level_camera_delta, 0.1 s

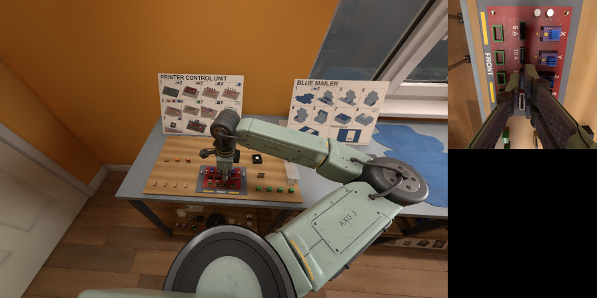R 5 509 320, 0 100 0, 6 0 100, 4. Base. Head 4 48. Camera 568, 0 74 67, 100 0 0

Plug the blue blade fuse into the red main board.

R500508500500500500496 B500500500
